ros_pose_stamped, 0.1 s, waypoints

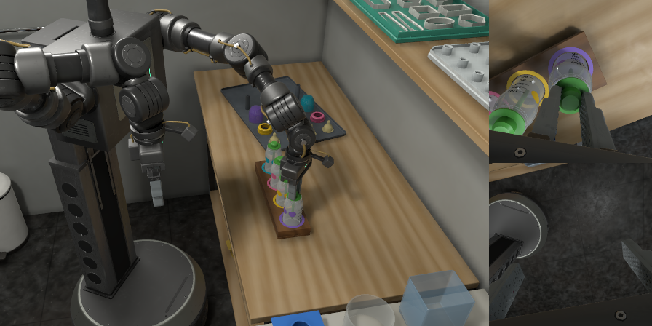R 394 -362 1179, 0 1 -100, 53 -85 0, 110. L 626 -11 938, 0 0 -100, -16 -99 0, 22. Base. Camera 854 -1061 1855, -27 75 -61, 94 35 1
right_pose: {position: {x: 0.3935, y: -0.3620, z: 1.1794}, orientation: {x: -0.961, y: -0.278, z: -0.002, w: 0.002}}
right_gripper: {position: 0.1100}
left_pose: {position: {x: 0.6260, y: -0.0113, z: 0.9378}, orientation: {x: 0.997, y: -0.080, z: -0.001, w: 0.000}}
left_gripper: {position: 0.0218}
base: {forward: 0.0000, left: 0.0000, turn_left: 0.000}

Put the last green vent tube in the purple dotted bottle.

right_pose: {position: {x: 0.3937, y: -0.3613, z: 1.1795}, orientation: {x: -0.962, y: -0.273, z: -0.001, w: 0.000}}
left_pose: {position: {x: 0.6264, y: -0.0113, z: 0.9384}, orientation: {x: 0.997, y: -0.080, z: 0.001, w: 0.000}}
left_gripper: {position: 0.0326}
